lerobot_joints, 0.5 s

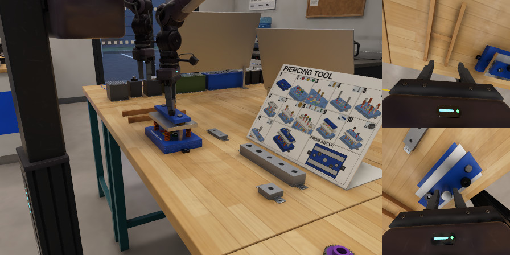R joints 95 11 -119 115 -63 -8 61, 318 -18 146, 0 -1 -100, -76 -65 0, 34. L joints 107 64 -127 124 -68 -6 -34, 369 272 190, 1 0 -100, 1 -100 0, 60. Torso joints 910. Base. Camera -219 -888 403, 55 77 -33, 81 -58 -1
{"right_j1.pos": 94.6, "right_j2.pos": 10.7, "right_j3.pos": -119.3, "right_j4.pos": 114.7, "right_j5.pos": -62.6, "right_j6.pos": -7.5, "right_j7.pos": 60.5, "right_grip.pos": 31, "left_j1.pos": 107.1, "left_j2.pos": 64.2, "left_j3.pos": -126.7, "left_j4.pos": 123.6, "left_j5.pos": -67.9, "left_j6.pos": -5.6, "left_j7.pos": -33.6, "left_grip.pos": 54, "t1.pos": 910.5, "forward.pos": 0.0, "left.pos": 0.0, "turn_left.pos": 0.0}

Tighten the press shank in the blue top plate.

{"right_j1.pos": 101.6, "right_j2.pos": 6.1, "right_j3.pos": -126.2, "right_j4.pos": 115.6, "right_j5.pos": -53.9, "right_j6.pos": -3.6, "right_j7.pos": 1.5, "right_grip.pos": 31, "left_j1.pos": 107.0, "left_j2.pos": 64.1, "left_j3.pos": -126.7, "left_j4.pos": 123.5, "left_j5.pos": -67.8, "left_j6.pos": -5.8, "left_j7.pos": -33.7, "left_grip.pos": 54, "t1.pos": 911.4, "forward.pos": -0.1, "left.pos": 0.0, "turn_left.pos": 0.0}
